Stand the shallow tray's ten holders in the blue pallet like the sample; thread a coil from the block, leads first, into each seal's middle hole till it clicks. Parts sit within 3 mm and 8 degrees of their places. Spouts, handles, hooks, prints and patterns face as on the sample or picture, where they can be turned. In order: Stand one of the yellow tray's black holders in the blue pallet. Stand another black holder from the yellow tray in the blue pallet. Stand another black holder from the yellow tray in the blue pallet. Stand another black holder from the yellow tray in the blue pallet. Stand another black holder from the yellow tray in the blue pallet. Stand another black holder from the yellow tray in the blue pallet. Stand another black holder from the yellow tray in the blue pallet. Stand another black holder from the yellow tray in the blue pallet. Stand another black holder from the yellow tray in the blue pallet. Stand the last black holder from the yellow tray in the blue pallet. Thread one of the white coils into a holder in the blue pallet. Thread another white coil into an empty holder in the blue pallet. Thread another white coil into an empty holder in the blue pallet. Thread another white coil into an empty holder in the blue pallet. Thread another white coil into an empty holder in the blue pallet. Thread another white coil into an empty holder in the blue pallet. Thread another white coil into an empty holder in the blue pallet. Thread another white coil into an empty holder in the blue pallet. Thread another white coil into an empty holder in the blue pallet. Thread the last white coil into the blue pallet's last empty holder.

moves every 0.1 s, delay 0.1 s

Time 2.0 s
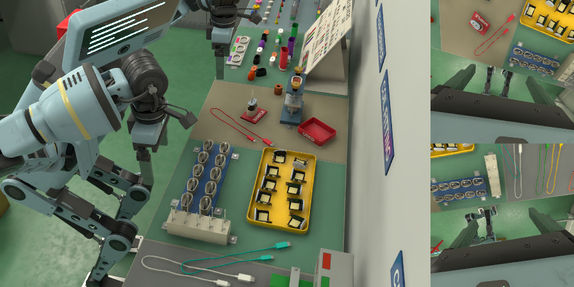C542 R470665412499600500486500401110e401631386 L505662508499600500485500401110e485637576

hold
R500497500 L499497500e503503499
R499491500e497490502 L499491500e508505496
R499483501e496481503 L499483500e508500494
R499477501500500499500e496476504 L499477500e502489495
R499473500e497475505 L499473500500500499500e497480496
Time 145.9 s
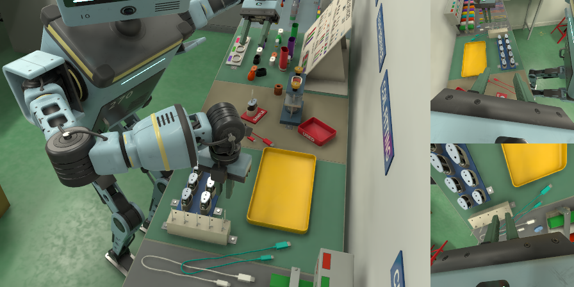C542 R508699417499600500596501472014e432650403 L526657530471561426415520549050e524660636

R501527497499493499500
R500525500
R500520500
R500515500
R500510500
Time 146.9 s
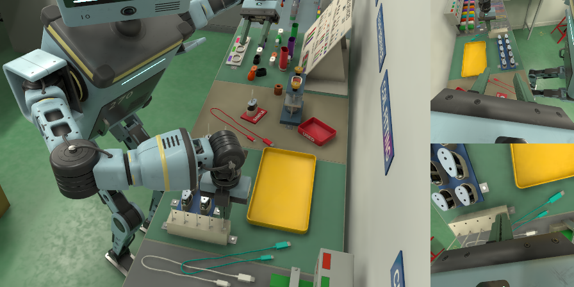C542 R508713416500600499598500478001e431657402 L526657530471561426415520550050e525660636

R500491501
R500482500
R500469500500501500500
R500462503500504501500e502479504 Le500500500
R499467511500514500500e501480504
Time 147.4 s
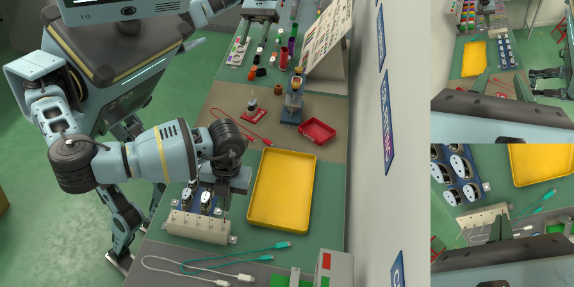C542 R508700417500600499597500476001e432651403 L526657530471561426415520550050e525660636

R498479519501524500500e503486504
R498490526501529501500
R497498530500531501500
R497499531500531500500
R497500531501531500500
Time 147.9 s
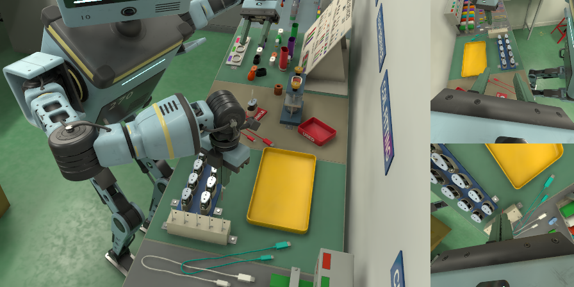C542 R506695432499600499567500426001e434647405 L526657530471561426415520549050e525660636

R497500531501531501500e507493506
R498501531500531501500
R498500531500531500500
R497500531500532500500
R497500530500532501500e509492509
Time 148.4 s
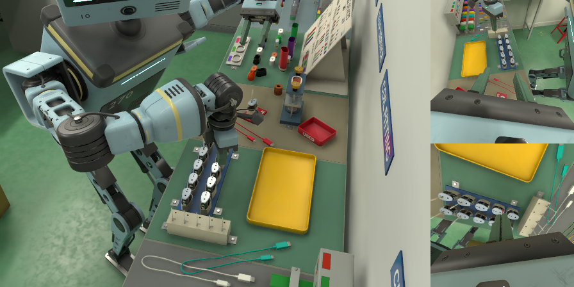C542 R505695448499600499519499402001e438643409 L526657530471561426415520550050e524660636

R497501531501530501500e509490510
R497501528501525500500e509494509
R498502523500518500500e507496507
R499505516500510500500
R499507510
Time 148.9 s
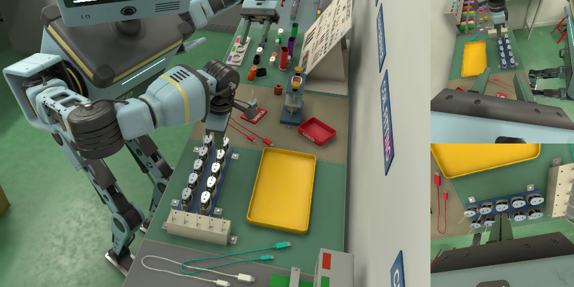C542 R503696461499600500479500402001e443640413 L526657530471561426415520550050e525660636

R499507504
R500504501
R500502500
hold
hold
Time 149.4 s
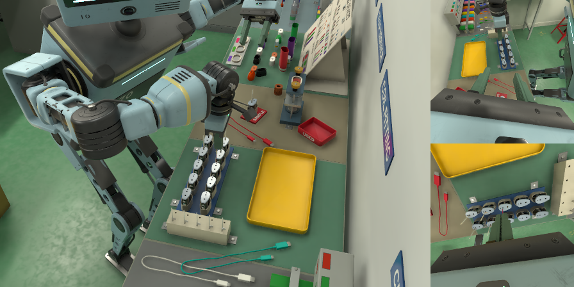C542 R503698462499600500479500402001e443641413 L526657530471561426415520549050e524660636

R500500500
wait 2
R500503500
R499506500
R499506500
R500506499
R500509500
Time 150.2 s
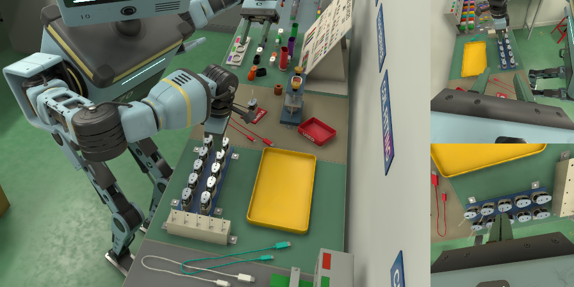C542 R503701462499600500479500402001e443643413 L526657530471561426415520549050e524660636

R500513500
R500515500
R499515499
R499512498
R500510499
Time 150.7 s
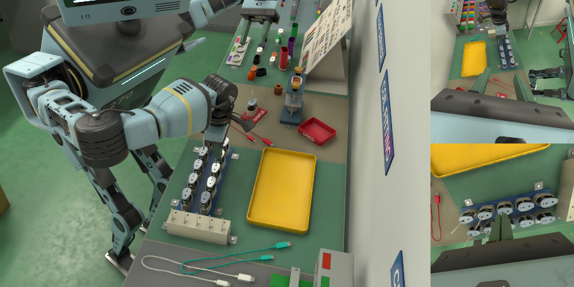C542 R503708462499600500479500402001e444647412 L526657530471561426415520549050e524660636

R500507499
R500504500
R500502501
hold
R500501501
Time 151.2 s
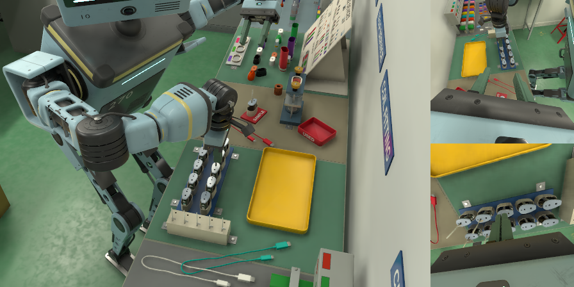C542 R503710462499600500479500402001e444648412 L526657530471561426415520549050e524660636

hold
hold
hold
R500502500
R500505500
R500506500
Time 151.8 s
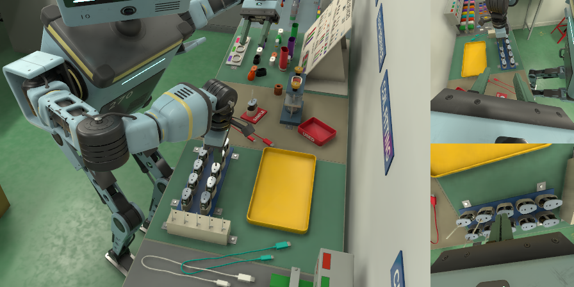C542 R503711463499600500479500402001e444648412 L526657530471561426415520549050e524660636

R500507500
R500502500
R500497500500500501500e500496501
R500496500e499493501
Re500496501
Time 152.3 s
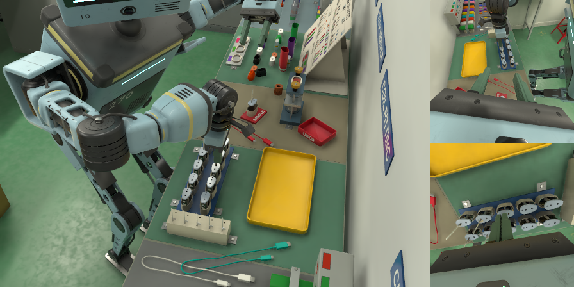C542 R503710463498600500479500402001e444647412 L526658530471561426415520549050e525660636

R500499500
hold
hold
hold
R500502500
R500505500
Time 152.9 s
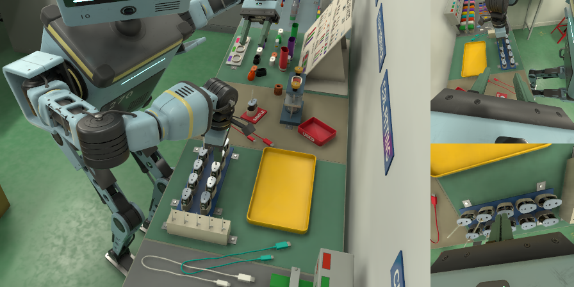C542 R503710463498600500479500402001e444647412 L526657530471561426415520550050e524660636

hold
R500502500500500500513
hold
hold
hold
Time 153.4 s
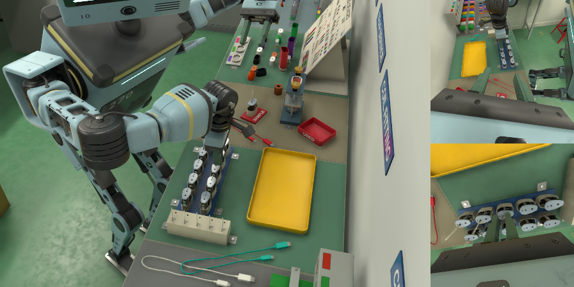C542 R503711462498600500479500402014e444648412 L526657530471561426415520549050e524660636

R500497500
R500487500
R500475500
R499467498500495500500
R496466495500488500500
R490474485500480500500
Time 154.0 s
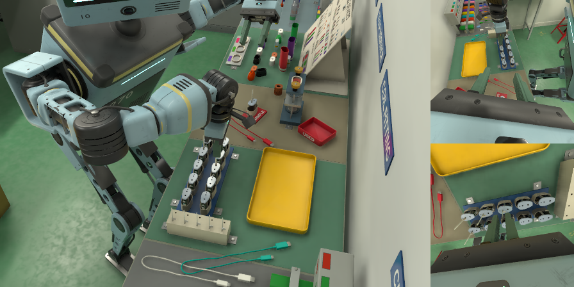C542 R502700462499600500485500401014e442642412 L526657530471561426415520549050e524660636

R484485474500474500500e477497484
R481494468501471499500e472500481
R479499466500471499500
R479500466500470500500
R479500466500470500500
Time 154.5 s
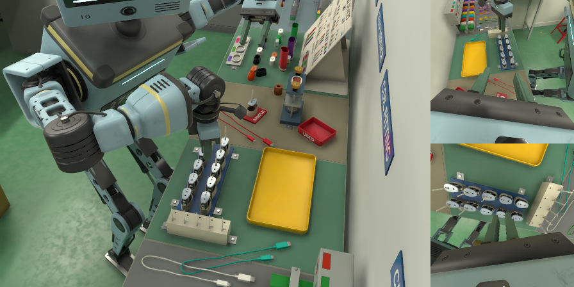C542 R493694446499600500535500406014e427644402 L526657530471561426415520549050e524660636

R479500465499470500500
R479501465499470500500
R480500466500470500500e470506489
R480501466500470500500e470504491
R480505468499470500500
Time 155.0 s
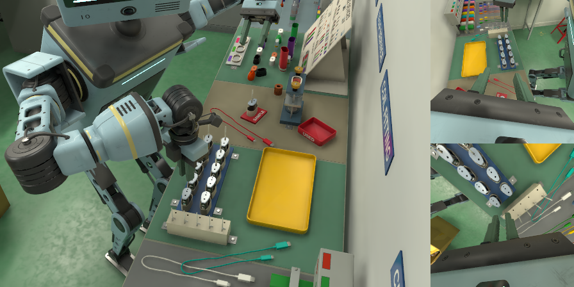C542 R482694427499600500580500440014e410648395 L526657530471561426415520549050e524660636

R482510471499472500500
R488519481500478500500
R495527491500484500500
R499528497499491500500
R500524500
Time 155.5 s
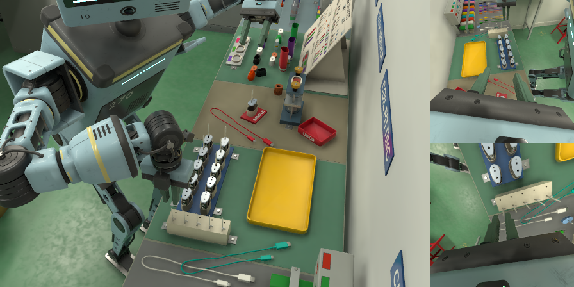C542 R475704417500600499598500478014e402656392 L526657530471561426415520549050e524660636

R500518500
R500514500e500501500
R500510500e500501500
R501507500500500500486e501502500
R500505500
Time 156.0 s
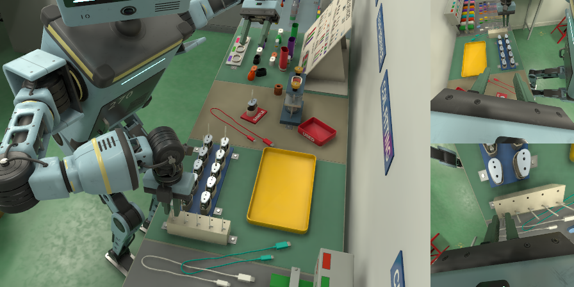C542 R475712417500600499598500479014e402658392 L526657530471561426415520550050e525660636

hold
R500500500
R500498500
R500491500
R500481500
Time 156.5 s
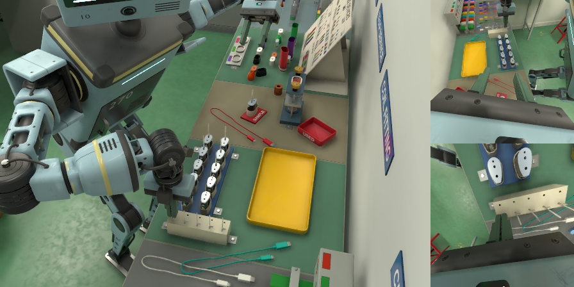C542 R475712417499600499598500479001e402657392 L526657530471561426415520549050e525660636

R500469501500502500500
R501462503500504500500
R504468511500513500500
R507479521501524500500e512485504
R509490528501529500500
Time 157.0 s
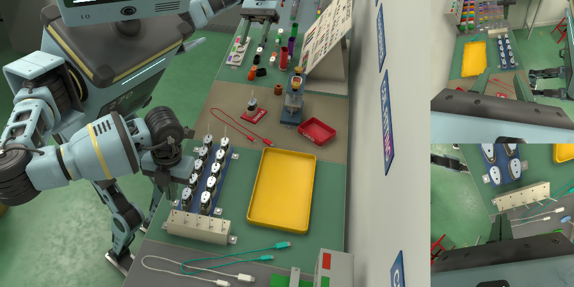C542 R476696420500600499593500464001e405650394 L526657530471561426415520549050e525660636

R510497531500530501500
R510501532500531501500
R510501532500532500500
R510500533500532500500e522489509
R510500533501531500500
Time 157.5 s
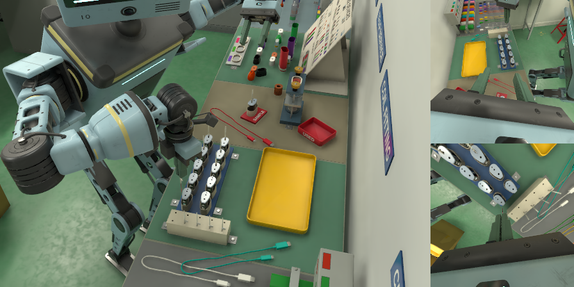C542 R482695437499600499558500418001e417645398 L526657530471561426415520550050e525660636

R511500533501531500500
R511500532500532501500
R511499532500532501500
R510500531500530500500e522489515
R508502528500525500500e519490514
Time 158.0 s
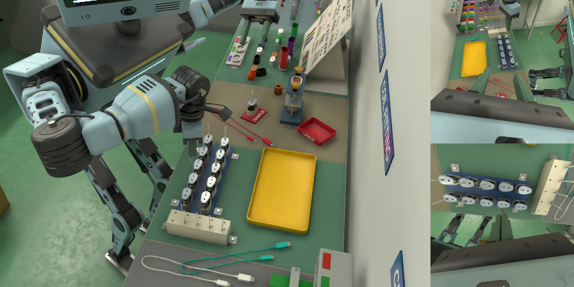C542 R488695457498600500497500400001e431640405 L526658530471561426415520550050e525660636

R507503524501519500500
R506505517501510500500
R504507510500503500500
R501505505
R500503502
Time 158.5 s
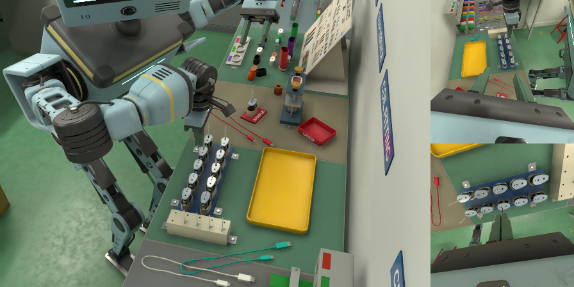C542 R490697465498600500479500402001e437640409 L526657530471561426415520550050e525660636

R500502500
hold
hold
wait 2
R500503500
R499506500
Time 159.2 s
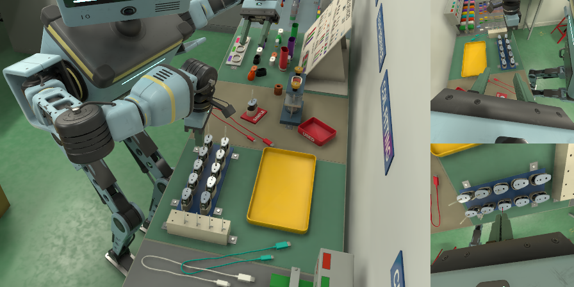C542 R490698465498600500479500402001e437640409 L526657530471561426415520549050e525660636

R499506500
R499506500
R499510500
R500513500
R500515499
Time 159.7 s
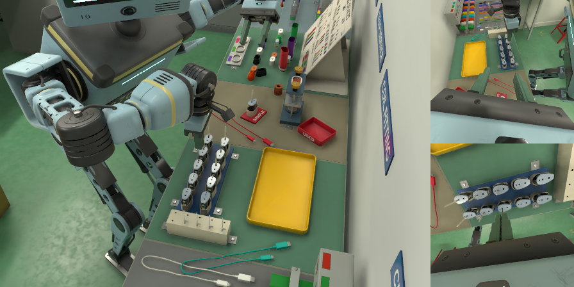C542 R490703465498600500479500402001e438643409 L526657530471561426415520549050e525660636

R500515499
R500513499
R500510499
R500506499
R500504500e500500500
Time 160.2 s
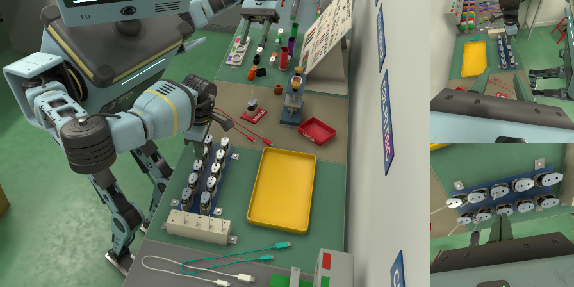C542 R490709465498600500479500402001e438646408 L526657530471561426415520549050e525660636

R500503501e501499501
Re501498501
R500500501
hold
hold
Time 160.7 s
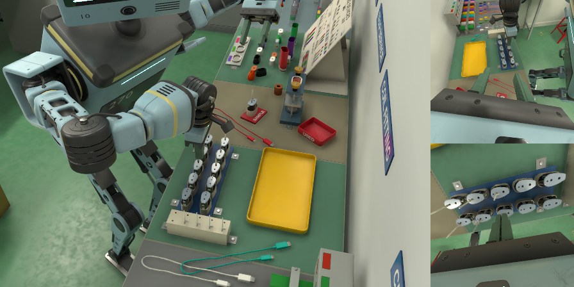C542 R490710465499600500479500402001e438646408 L526657530471561426415520550050e524660636

hold
R500502500
R500505500
R500507500
R500507500
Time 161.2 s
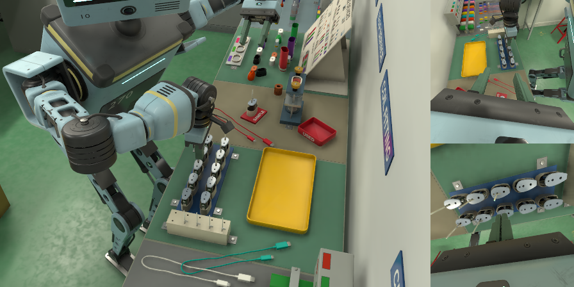C542 R490711466499600500479500402001e438646408 L526657530471561426415520549050e524660636

R500502500
R500497500
R500496500
hold
R500499500
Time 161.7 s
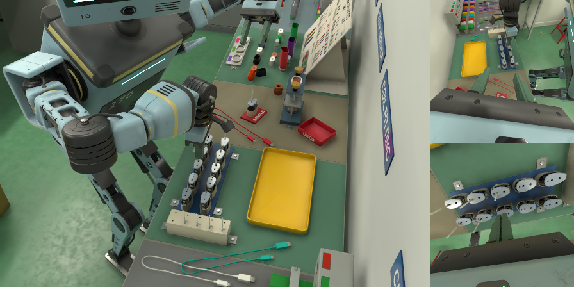C542 R490710466498600500479500402001e438646408 L526657530471561426415520549050e524660636

hold
hold
R500502500
R500505500
hold
R500502500500500500513
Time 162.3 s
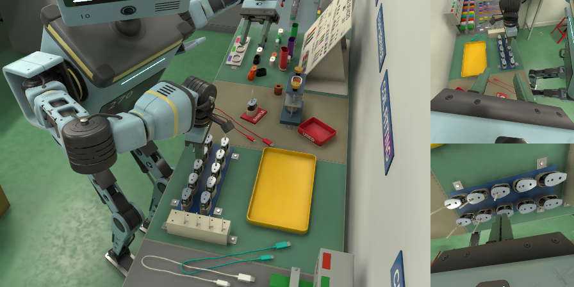C542 R490711466499600500479500402001e438646408 L526657530471561426415520549050e524660636

hold
hold
hold
R500498500
R500487500
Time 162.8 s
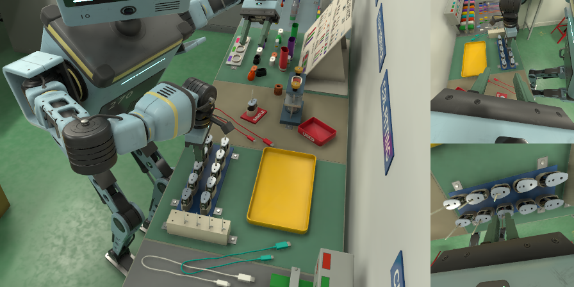C542 R490710465498600500479500402014e439646408 L526657530471561426415520550050e524660636

R500475500500499500500
R499467498500494500500
R499465494500487500500e492483500
R497474482500480500500e486491494
R496486471500474500500e481501488
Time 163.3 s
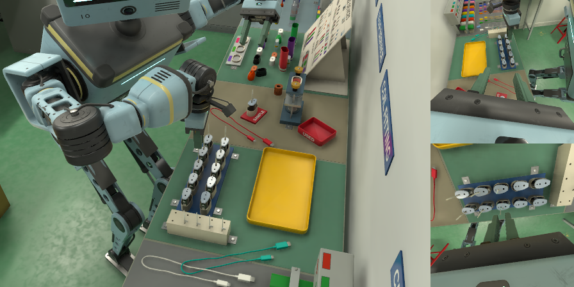C542 R489695462499600500498500400014e434640407 L526657530471561426415520549050e524660636

R495494464501472500500e479507486
R495498462500471499500e477509485
R494500462500470499500e477510486
R494501463500470500500e478509488
R495501462499470500500
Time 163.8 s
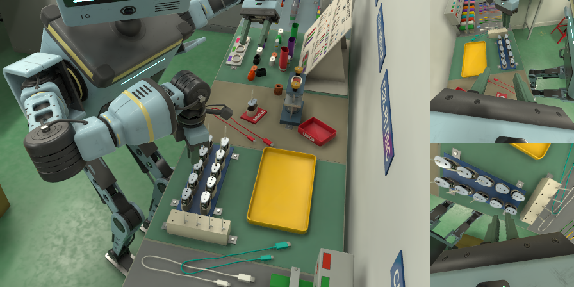C542 R487694441499600500551501414014e422645399 L526658530471561426415520549050e524660636

R495500461499470499500
R494500462500470500500
R495501462500470500500
R495506464499471499500e483507494
R495511469499473499500e485507495
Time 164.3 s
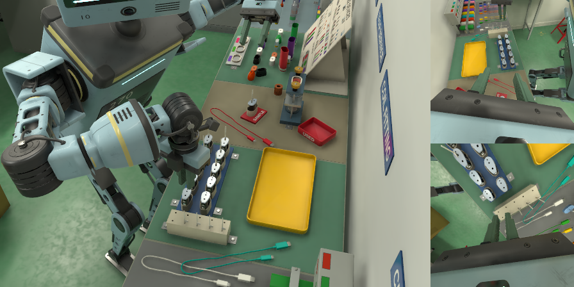C542 R484695420499600500589500454014e411650395 L526657530471561426415520549050e524660636

R497520480499477500500e490510496
R499528491499483500500
R501527498500491500500
R500523500
R500518500
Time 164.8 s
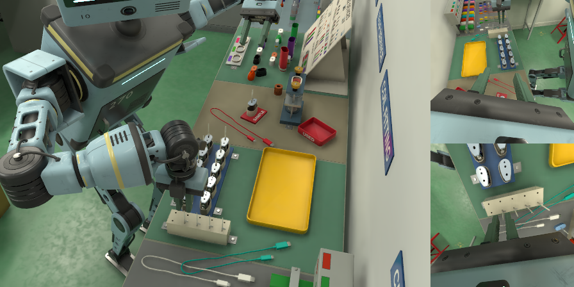C542 R483708415499600499598501479014e409656394 L526657530471561426415520549050e524660636

R500514500
R500510500
R500507500500500500486
R500504500
hold
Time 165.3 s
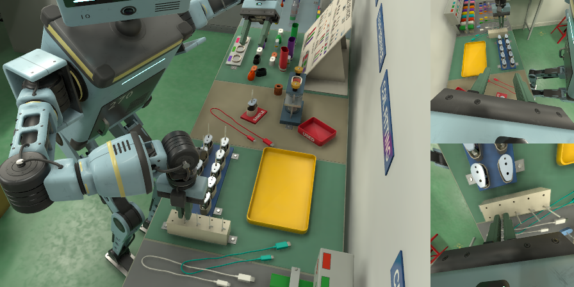C542 R483712415499600499598500479002e409659393 L526657530471561426415520549050e524660636

hold
R500499500
R500492500
R501482501500501500500
R501469501500502500500e500484501
R501462502500505500500e502479503
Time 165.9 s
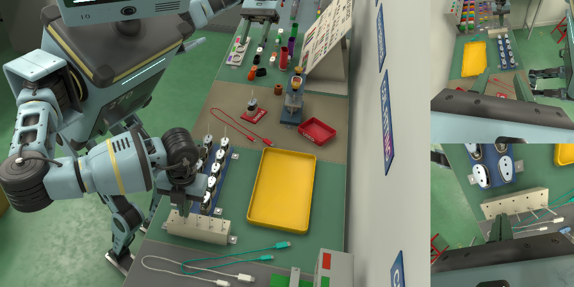C542 R483707415499600499598501478001e409655394 L526657530471561426415520550050e524660636

R503468507500515500500
R506480513500525500500
R509490518500529500500
R511496521500530501500
R512499522500531501500
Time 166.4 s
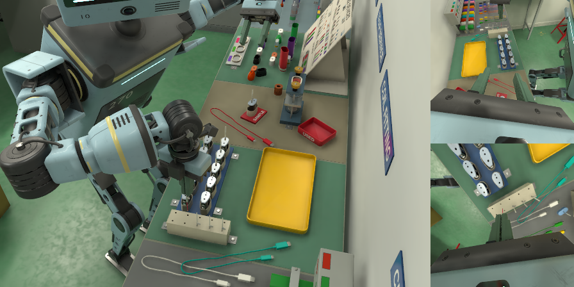C542 R486695421499600499582500443001e415649396 L526657530471561426415520550050e524660636

R512500522500531500500e517493507
R511500522501531500500e515492507
R511500523501530500500e516492508
R511501523500530500500
R512500522500531500500
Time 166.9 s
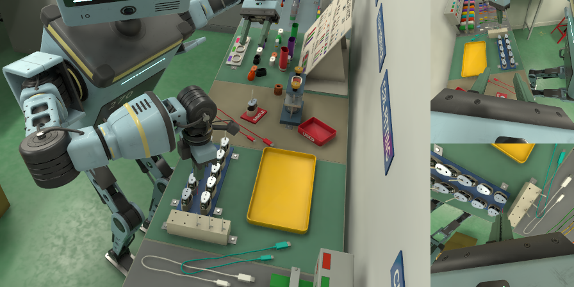C542 R492695434499600500537500407001e424645400 L526658530471561426415520550050e524660636

R512500522500531501500
R511500522500530501500
R510501520500525500500
R508503517501519500500
R506506513501510500500
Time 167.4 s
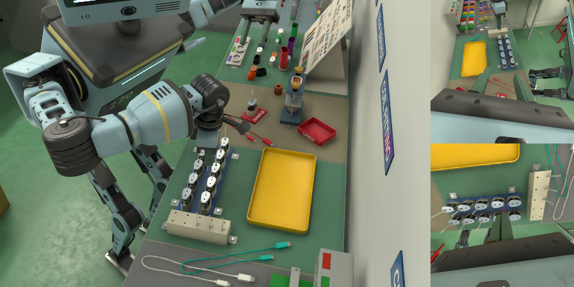C542 R498695446498600500485500401001e433644406 L526657530471561426415520549050e525660636

R504507508500503500500
R502506504
R501503501e501499501
R500502500e500497501
hold
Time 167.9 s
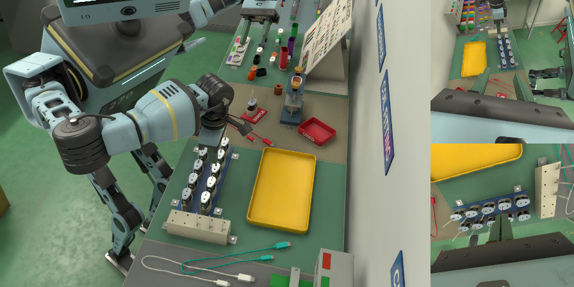C542 R500698449498600500479500402001e435644407 L526658530471561426415520549050e525660636

hold
hold
hold
R500503500
R501505500
R501506500
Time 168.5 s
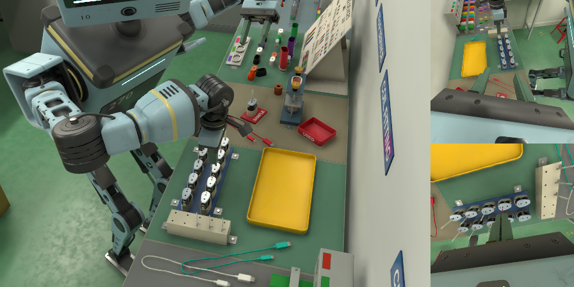C542 R500699449498600500479500402001e435644407 L526657530471561426415520549050e525660636

R500506500
R499509500
R499513500
R500515499
R500515499
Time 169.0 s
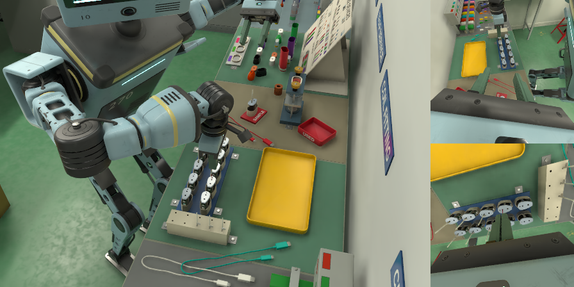C542 R500705449498600500479500402001e436647406 L526657530471561426415520549050e525660636

R500512499
R500509498
R500507499
R499506500
R500503501
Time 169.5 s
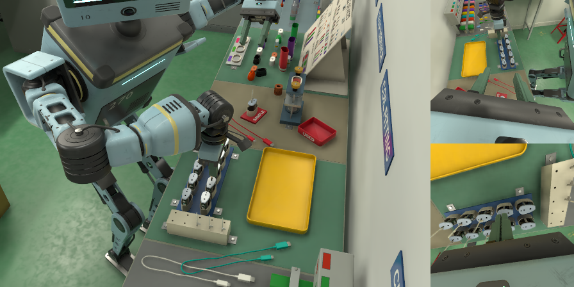C542 R500710448498600501479500402001e436650405 L526657530471561426415520549050e525660636

R500501501
hold
hold
hold
R500502500
R500505501
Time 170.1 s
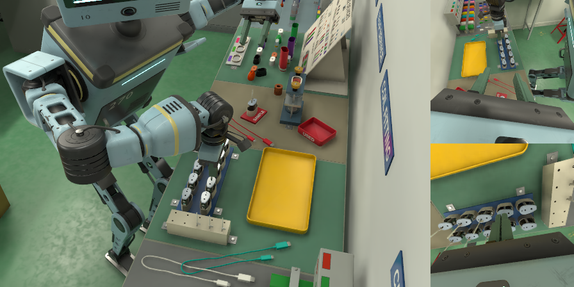C542 R500710449499600501479500402001e436651405 L526657530471561426415520549050e525660636

R500507501
R500507500
R500502500
R500497500
R500496500
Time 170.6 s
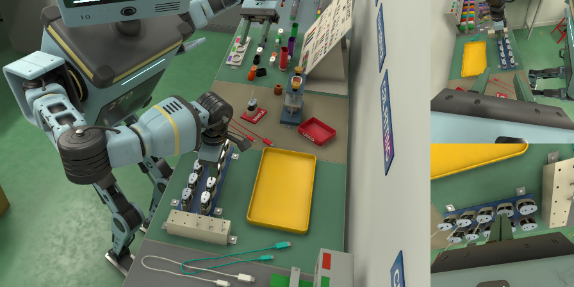C542 R500710449498600501479500402001e436651406 L526658530471561426415520549050e525660636

hold
hold
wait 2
R499501500500499500500
R499502500500497500500
R499503500e499497500
